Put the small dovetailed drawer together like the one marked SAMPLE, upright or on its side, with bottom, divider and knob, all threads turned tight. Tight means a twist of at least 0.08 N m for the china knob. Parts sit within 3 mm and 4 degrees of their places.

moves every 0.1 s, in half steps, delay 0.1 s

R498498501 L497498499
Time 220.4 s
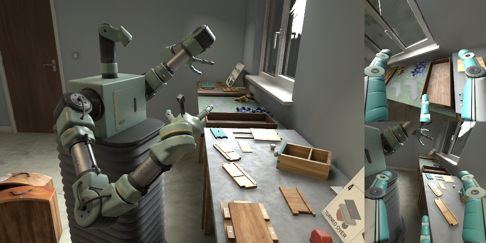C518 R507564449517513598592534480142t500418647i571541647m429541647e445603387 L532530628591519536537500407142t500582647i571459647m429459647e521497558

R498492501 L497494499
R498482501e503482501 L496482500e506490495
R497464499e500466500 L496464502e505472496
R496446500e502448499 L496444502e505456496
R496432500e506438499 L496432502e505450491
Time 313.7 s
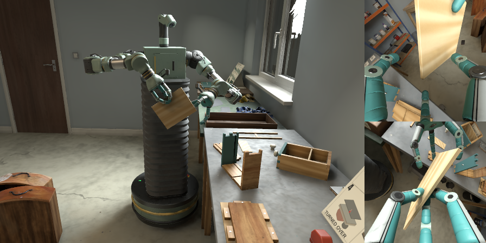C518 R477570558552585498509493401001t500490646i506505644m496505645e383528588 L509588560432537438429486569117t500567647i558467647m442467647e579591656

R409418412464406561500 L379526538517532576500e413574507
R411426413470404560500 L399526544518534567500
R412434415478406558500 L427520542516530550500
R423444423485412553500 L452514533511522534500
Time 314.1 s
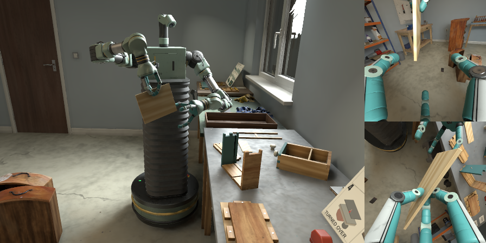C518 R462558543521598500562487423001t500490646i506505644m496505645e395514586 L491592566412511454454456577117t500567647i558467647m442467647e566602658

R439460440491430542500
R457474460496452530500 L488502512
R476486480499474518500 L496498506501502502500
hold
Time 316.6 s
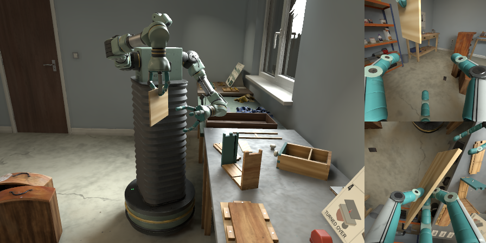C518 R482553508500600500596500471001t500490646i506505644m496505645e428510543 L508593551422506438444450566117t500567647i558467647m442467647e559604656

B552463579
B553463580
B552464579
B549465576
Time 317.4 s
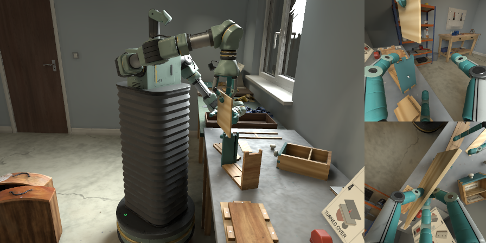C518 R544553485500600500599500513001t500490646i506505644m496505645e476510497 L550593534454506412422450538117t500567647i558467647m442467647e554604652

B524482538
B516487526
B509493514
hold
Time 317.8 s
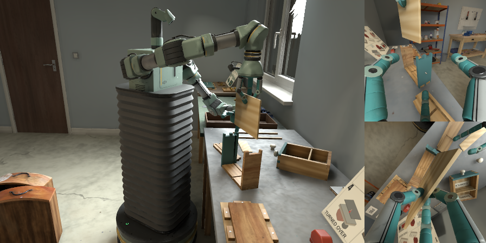C518 R564553483500600500597500525001t500490646i506505644m496505645e495509486 L564594532465506407418450528117t500567647i558467647m442467647e553604650

hold
hold
hold
hold
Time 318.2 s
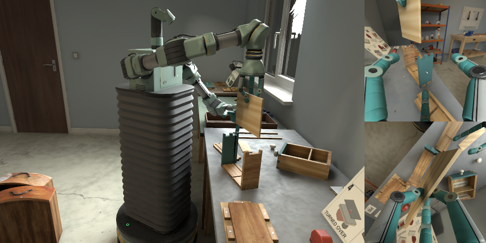C518 R564552484500600500597500525001t500490646i506505644m496505645e495510486 L564593533465505406418450528117t500567647i558467647m442467647e553604650

hold
hold
hold
hold
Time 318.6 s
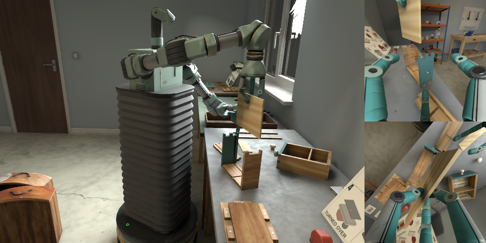C518 R565553483500600500597500525001t500490646i506505644m496505645e495510486 L564593532465506406418450528117t500567647i558467647m442467647e553604649

hold
hold
hold
R497506503
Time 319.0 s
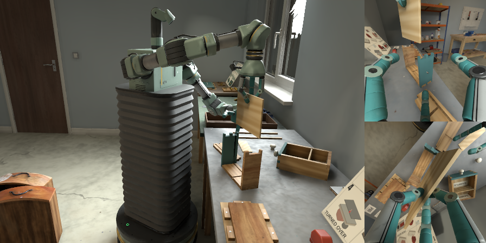C518 R564553483500600500597500525001t500490646i506505644m496505645e495510486 L564593533465506406418450528117t500567647i558467647m442467647e553604650

R497516503
R498530505501500502500
R500540504
R500542504502500504500
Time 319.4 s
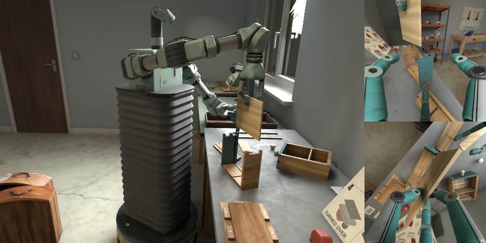C518 R564557484499600500597501525001t500490646i506505644m496505645e495512486 L564593533465506406418450528117t500567647i558467647m442467647e553604650

R500540504
R497532503
R497528503
R497522503
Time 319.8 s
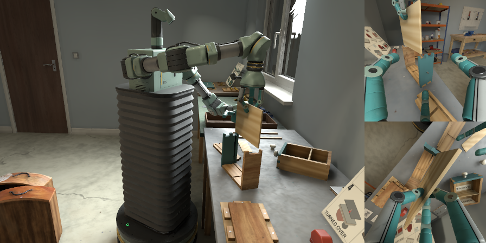C518 R565563484498600501597502525001t500490646i506505644m496505645e496515485 L564593533465506406418450528117t500567647i558467647m442467647e553604650

R496516502
hold
hold
hold
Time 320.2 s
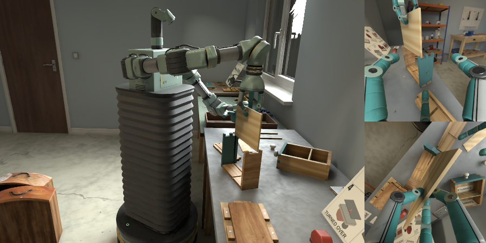C518 R565566484498600501597502525001t500490646i506505644m496505645e496518485 L564593533465506406418450528117t500567647i558467647m442467647e553604650

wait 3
R497496503
hold
hold
R497498503
R497500503500502500500
R497504503
R497508503
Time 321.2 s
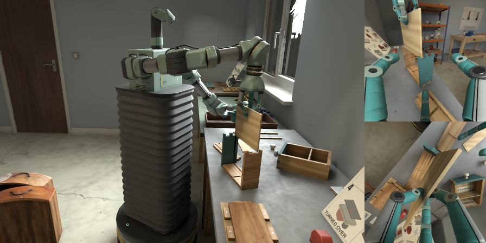C518 R565567484498600501597502525001t500490646i506505644m496505645e496518485 L564593533465506406418450528117t500567647i558467647m442467647e553604650

R498510501
R498510501
R498506501
hold
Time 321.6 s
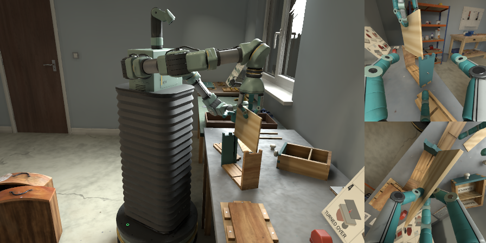C518 R565569484498600501597502524001t500490646i506505644m496505645e496519484 L564593533465506406418450528117t500567647i558467647m442467647e553604650

hold
R496498502
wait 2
R496502502499500498500
R496508502
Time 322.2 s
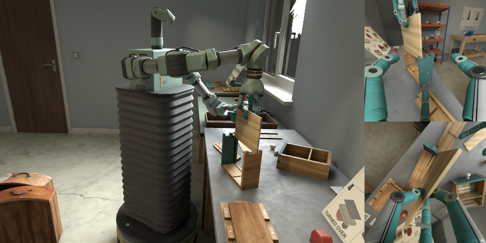C518 R565569484498600501597502524001t500490646i506505644m496505645e495520484 L564593533465506406418450528117t500567647i558467647m442467647e553604650

R496520502497500499500
R496534502497500499500
R496550502
R496564502
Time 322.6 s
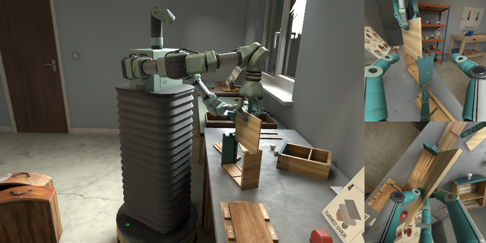C518 R565573484499600500597501524001t500490646i506505644m496505645e495523483 L564593533465506406418450528117t500567647i558467647m442467647e553604650

R496576502499500498500
R498582501
R498582501
R498578501
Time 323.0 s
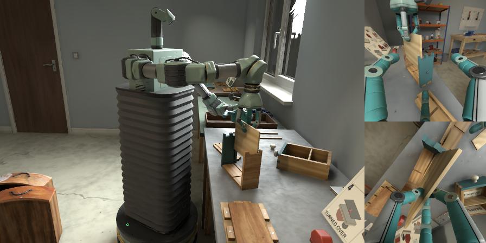C518 R565586484499600499597501524001t500490646i506505644m496505645e494532482 L564593533465506406418450528117t500567647i558467647m442467647e553604650

R496568502
R497556503
R497538503
R498522501
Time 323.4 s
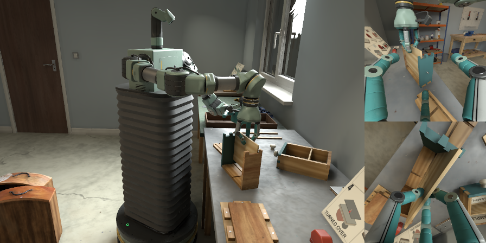C518 R565598484499600499597501524001t500490646i506505644m496505645e494538482 L564593533465506406418450528117t500567647i558467647m442467647e553604650

R498508501
hold
hold
hold
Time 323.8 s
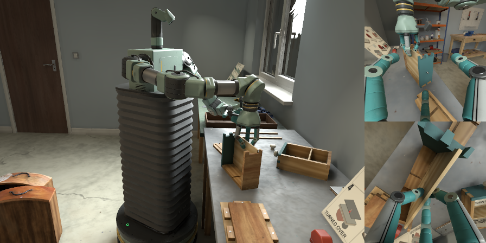C518 R565600484499600499597501524001t500490646i506505644m496505645e494539483 L564593533465506406418450528117t500567647i558467647m442467647e553604650

hold
R497498503
R497502503501498502500
R497504503
R498508501
R498508501500500500500
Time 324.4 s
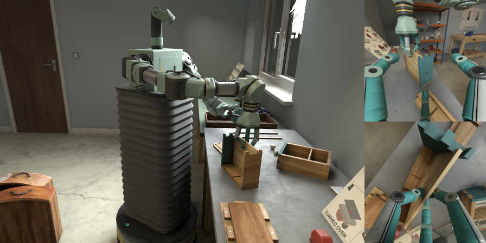C518 R565601484498600500597502525001t500490646i506505644m496505645e495540483 L564593533465506406418450528117t500567647i558467647m442467647e553604650

R498506501
R496502502
hold
hold
hold
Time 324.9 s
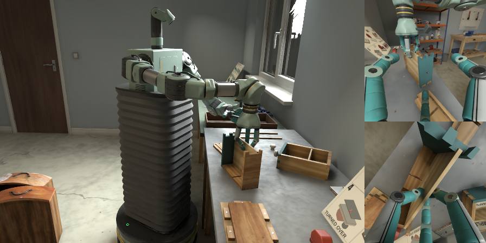C518 R565602484499600500597501525001t500490646i506505644m496505645e495541483 L564593533465506406418450528117t500567647i558467647m442467647e553604650

Rt500520488i479486483m522485481 L496498502499500489500
R496502502t500507497i492495496m508494495 L494500505499500474500
Rt500499500i501500500m499500500 L489504509498500448500
Rt500498500i502501500m498501500 L484508514500500423500
Rt500497500i503501500m498501500 L480510518499504402500
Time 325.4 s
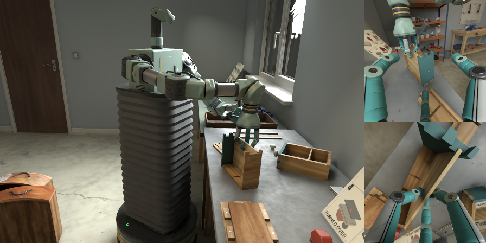C518 R565602484499600500597501525003t500488646i506506645m495506646e495541483 L564594533466509406412461528117t500567647i558467647m442467647e553603650

R498498501t500497499i503502499m497502499 L478510519500510390500e510490517
R498492501t500490500i510505501m487506500 L476512520502516385500e512488512
R498482501i511505502m486506500 L477512522506520383500e516486506
R498464501t500494500i509503502m489504501 L476512520508526384500
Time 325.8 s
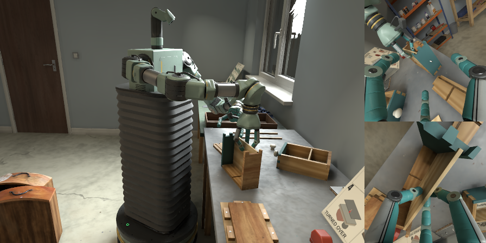C518 R565602484499600500597501525017t500481646i513509645m488509645e495540483 L560597536475531408408523533117t500567647i558467647m442467647e555601654

R496446502t500498500m495501501 L478512519511530385500
R492422497497500497500 L478512519513536389500
R481406493491500491500 L478512519516542391500
R458404480482502480500 L476512520520546396500
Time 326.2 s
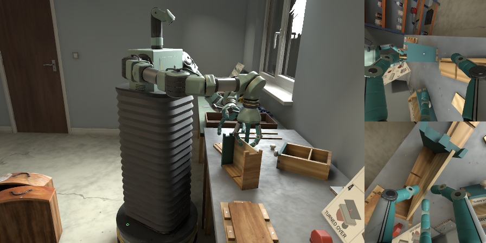C518 R565596484499600499597501525029t500477646i519511646m480512646e494537482 L557600539485548413441566547117t500567647i558467647m442467647e558599655

R429414466472504469500 L478512519524550399500e538462472
R400432449465506461500 L477512517527554402500
R381444438459508455500 L476512515531558404500
R369450430460508457500 L474514516534564407500
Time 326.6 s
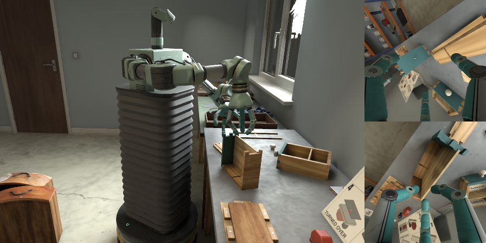C518 R554580477516597483596488523029t500477646i519511646m480512646e471529470 L554603543497566425509575566117t500567647i558467647m442467647e566591649

R366452430464510459500 L477514517536568411500
R366454430469512466500 L478514519540572415500
R368454429474514472500 L478514519542574419500
R370452428479516479500 L480514518543574427500
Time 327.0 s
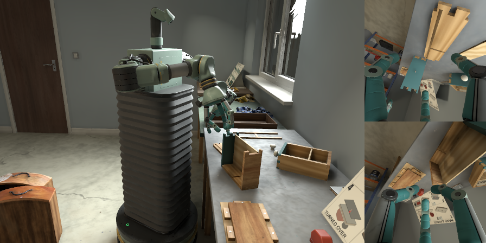C518 R533573464536585462593470522029t500477646i519511646m480512646e442530463 L550607545508580440566541563117t500567647i558467647m442467647e573581640

R369452426483518486500 L480512518542570434500e518448425
R371452425489520494500 L485510516536558450500
R372452427492520502500 L488506512528542465500
R377452429498520510500 L494502507517524479500
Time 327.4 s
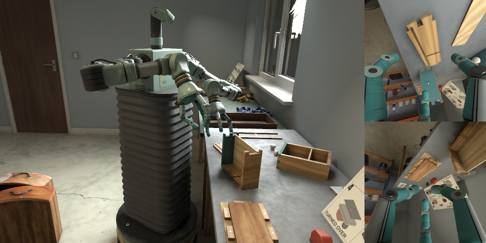C518 R514566452539579452592464516029t500477646i519511646m480512646e423530465 L547609548517587453592503540117t500567647i558467647m442467647e576575631

R386454434500520515500
R407462446503516516500
R434472462502512514500 L499498503
R462482480
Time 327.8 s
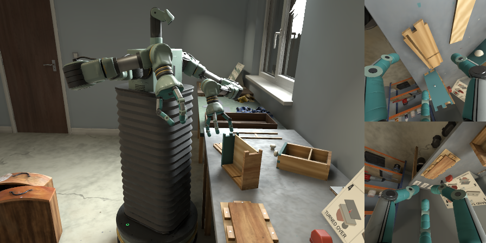C518 R495559440529580448595470507029t500477646i519511646m480512646e410528468 L547610549521588458595492530117t500567647i558467647m442467647e576572628

hold
R494494501501502502500
hold
hold
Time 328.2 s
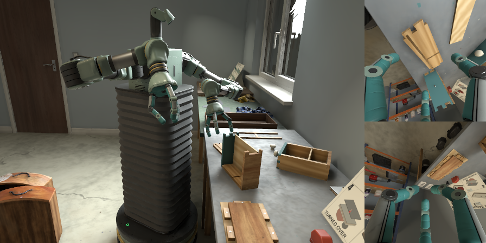C518 R490557437524582448597474503029t500477646i519511646m480512646e408528469 L547610549521588458595492530117t500567647i558467647m442467647e576572628

hold
hold
hold
R502496504
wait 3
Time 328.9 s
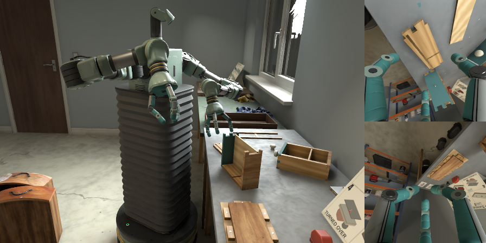C518 R490557437524582448597474503029t500477646i519511646m480512646e409528468 L547610549521588458595492530117t500567647i558467647m442467647e576572628

L503504497506500504500
L506514489518500510500
L514532474534502517500
L521550460548502524500
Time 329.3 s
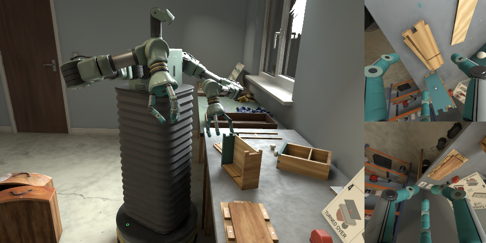C518 R490557437524582448597474503029t500477646i519511646m480512646e409528468 L547611548518591463595493530117t500567647i558467647m442467647e576572626

L525562453555502528500
L523566454553500529500
L515560466540500524500
L509554481525500515500e467520452
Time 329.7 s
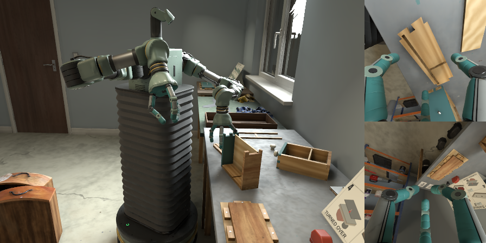C518 R490557437524582448597474503029t500477646i519511646m480512646e409528468 L551622541503600492596500528117t500567647i558467647m442467647e574568614

L506540493e476526476
L503528501505500502500
L502514504
hold
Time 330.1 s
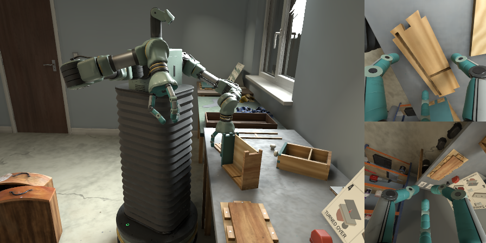C518 R490557437524582448597474503029t500477646i519511646m480512646e409528468 L552629539498600500596502528117t500567647i558467647m442467647e570571608

hold
hold
hold
hold
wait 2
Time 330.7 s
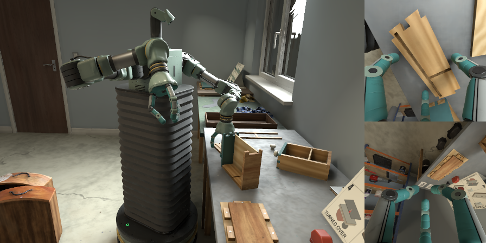C518 R490557437524582448597474503029t500477646i519511646m480512646e409528468 L552629539498600500596502528117t500567647i558467647m442467647e570571608

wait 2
L502500504
L501502502497498499500
L501506502
L499506503
L499508503
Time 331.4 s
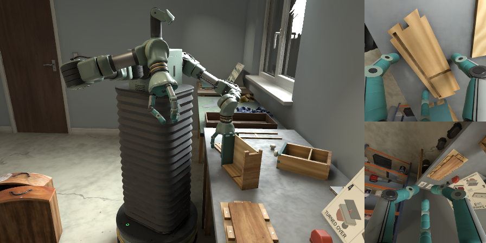C518 R490557437524582448597474503029t500477646i519511646m480512646e409528468 L552631539498600499596502529117t500567647i558467647m442467647e569572608

L499508503
L499508503
L499496503
hold
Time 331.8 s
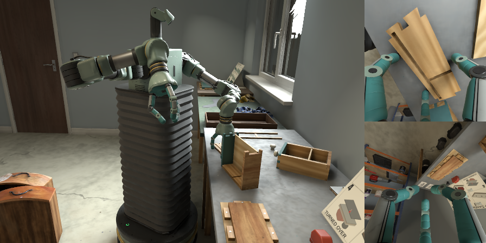C518 R490557437524582448597474503029t500477646i519511646m480512646e409528468 L552631539499600499596501529118t500567647i558467647m442467647e569573608

hold
Lt500500499
hold
hold
hold
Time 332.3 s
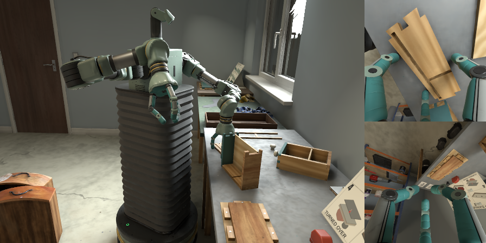C518 R490557437524582448597474503029t500477646i519511646m480512646e409528468 L552631539499600499596502529118t500567646i558467647m442467647e569572608

hold
Lt500500501
hold
L499496503
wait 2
Lt500489500i484509501m516509501
Li483510501m517510501
Lt500490500i483510501m517510501
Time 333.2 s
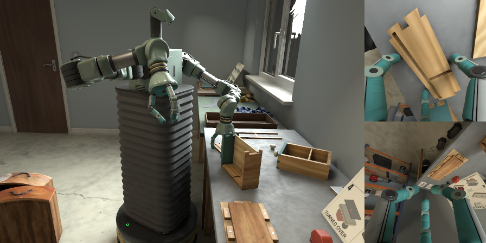C518 R490557437524582448597474503029t500477646i519511646m480512646e409528468 L552631539498600499596502529105t500562647i552470648m448470648e569572608

Lt500494499i484509499m516509499
Lt500491499i483510498m516510498
Lt500490498i484510497m516511497
Lt500484498i485512496m514513496
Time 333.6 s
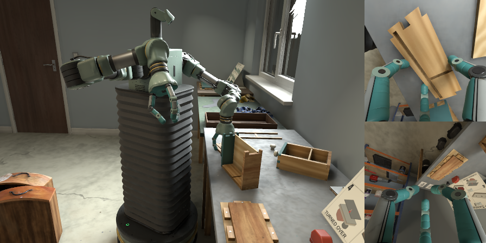C518 R490557437524582448597474503029t500477646i519511646m480512646e409528468 L552631539498600499596502529078t500559646i535477647m466477647e569572608

Lt500479498i488514496m512515496
Lt500474498i490515497m510517496
Lt500473498i494514497m508516496
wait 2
R508490516495494504500t500491500i509505500m492504500 L499492503
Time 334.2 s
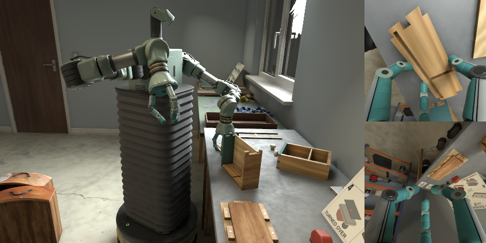C518 R490557437524582448597474503029t500477646i519511646m480512646e409528468 L552631539498600499596502529071t500559646i529479646m471479647e569572608

R519482531490488511500t500483500i516509500m485508500 L499486503
R539468561482472524500t500476500i522513500m479512500 L501470502498498501500
R557456586477456532500t500473500i524514500m476514500 L501452502497492499500
R573450610477436537500t500473500i525514500m475515500 L504432500491472495500
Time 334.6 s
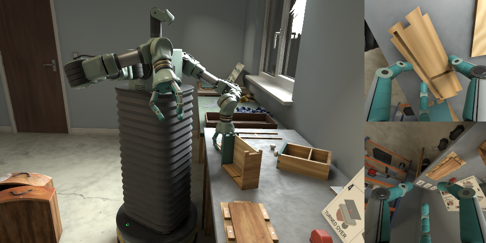C518 R494554442522581445597482514066t500458647i535520646m465520647e412527467 L552628539498600499596502529071t500559646i529479646m471479647e570571608

R580450622481422535500t500478500i520512500m480512500 L504420500485450491500
R581456623489410529500 L508412498476426491500
R578462622497402521500 L509408496466408494500e531452523
R572472614505398511500i502501500 L510406493457400502500e529462535
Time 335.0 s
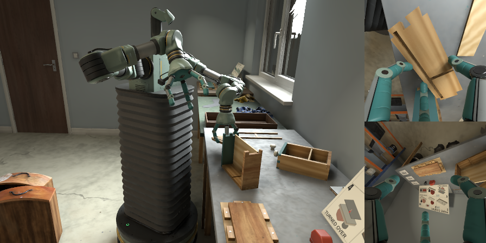C518 R509546464534581451579504561118t500432647i558534647m442534647e429521465 L554614538506599487579503561071t500559646i529479646m471479647e576561611

R566480606510396502500 L512406492450398510500e527474545
R561486595514398491500 L515402493446402521500e527482554
R558492588517402484500 L515402495442408531500e522498562
R554496579519406474500 L515404495441418545500
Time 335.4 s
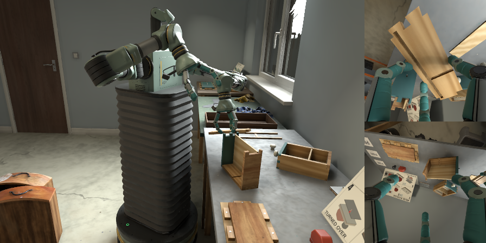C518 R520545481554582483533498594120t500432647i559534647m442534647e431526464 L556599536511592463534531589071t500559646i529479646m471479647e580557619

R551500571520410467500 L515406495439428554500
R546502567519414460500 L518408496442438564500
R545506563521418455500 L518412496445448572500
R543508560523424450500 L518416496449460581500
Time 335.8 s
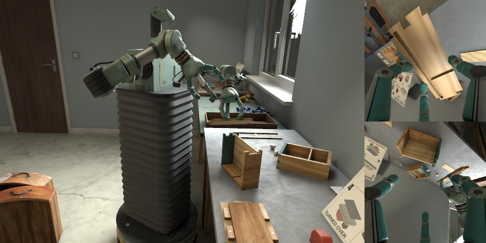C518 R528545492567572518488486598120t500432647i559534647m442534647e429534464 L558585534503580440490560580071t500559646i529479646m471479647e582560629

R542510558526428446500 L518420496453468585500e485560564
R540512554528432441500 L518426496458476590500
R539516552529438438500 L518430496463484592500
R539518550531444439500 L517432494466492593500
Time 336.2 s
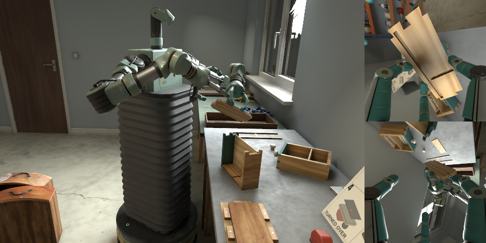C518 R535547504568541560441483579120t500432647i559534647m442534647e432553466 L561571532479555419442560555071t500559646i529479646m471479647e579571642

R537520551531450444500 L517434494469496596500
R539518557527460454500 L515438495474502596500
R541514560520472467500 L514442496478508596500e467552482
R536506554510484480500 L511448495481514592500
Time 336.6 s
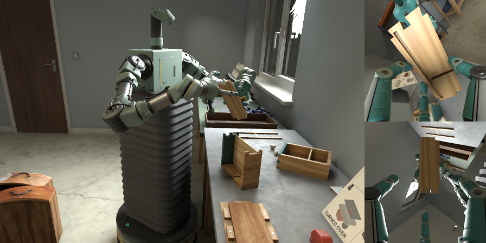C518 R542549513558512581420491559120t500432647i559534647m442534647e443571472 L563560530458524413417529548071t500559646i529479646m471479647e575579643

R526502543 L509454496483516587500
R513500527 L505464497488514569500
L502472499491512548500
L500482500495506527500
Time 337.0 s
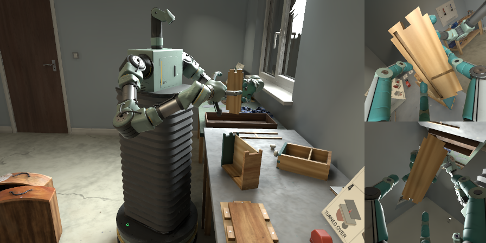C518 R545550518556508583418493556120t500432647i559534647m442534647e448574474 L564553530446496416416496554071t500559646i529479646m471479647e571585638

R499498503
hold
hold
hold
hold
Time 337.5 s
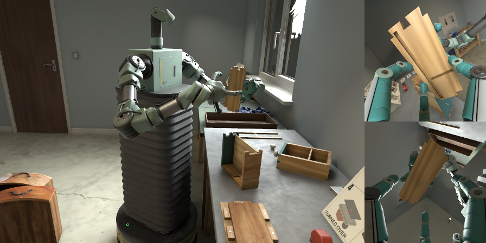C518 R545550518556508583418493556120t500432647i559534647m442534647e448574474 L564552529446492416417493555071t500559646i529479646m471479647e570586638

hold
L496498502
R496498502 L495498503
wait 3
L499496503
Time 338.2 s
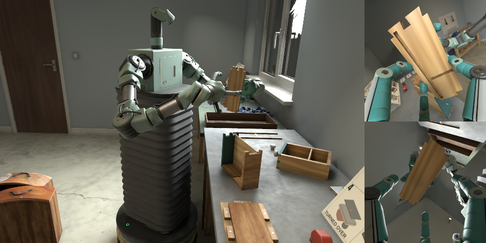C518 R545550518556508583418493556120t500432647i559534647m442534647e448574474 L564552529446492416417493555071t500559646i529479646m471479647e570586638

hold
R500498504
R505498511
R511500519
R520502533
R526504543
